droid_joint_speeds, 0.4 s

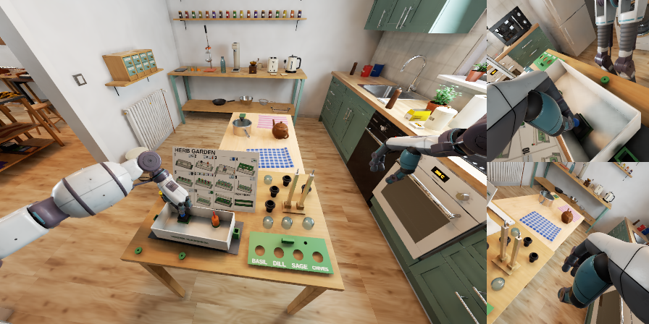R joints 102 85 -84 122 73 -60 31, 595 -405 343, 0 0 -100, 98 18 0, 35, tips 21 30 153, 34 85 155, 9 86 154. L joints 46 61 -42 102 101 -81 -82, 529 330 86, 1 0 -100, 31 95 1, 0, tips 20 -48 153, 25 -62 154, 9 -54 89. Torso joints 530. Base. Camera 158 9 715, 76 9 -65, 12 -99 0

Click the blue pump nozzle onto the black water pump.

[-0.01, 0.01, 0.00, 0.00, 0.00, 0.01, 0.00, 0.70, 0.000, 0.000, 0.000, 0.000, 0.000, 0.000, 0.000, 0.000, 0.000, 0.01, 0.01, 0.01, 0.03, 0.01, -0.01, 0.02, 1.00, 0.000, -0.003, -0.002, -0.001, -0.006, 0.004, 0.000, 0.000, 0.000, 0.001, 0.000, 0.000, 0.000]
